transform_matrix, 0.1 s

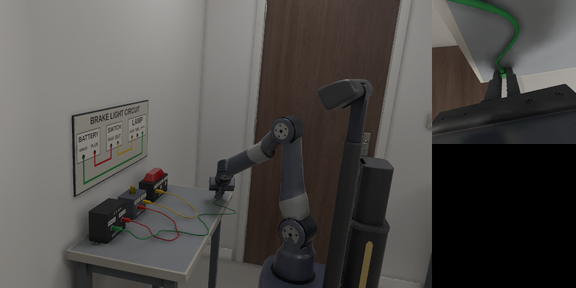R 423 -292 867, 22 -64 -73, 95 32 0, 12. Base. Camera 100 1249 1461, 22 -95 -22, -97 -24 7
matrix: -0.240 0.946 0.217 0.423 0.694 0.324 -0.643 -0.292 -0.679 -0.004 -0.735 0.867; gripper: 0.012
base: 0.000 0.000 0.000

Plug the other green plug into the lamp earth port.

matrix: -0.294 0.918 0.266 0.428 0.673 0.396 -0.625 -0.291 -0.679 -0.004 -0.734 0.881; gripper: 0.000
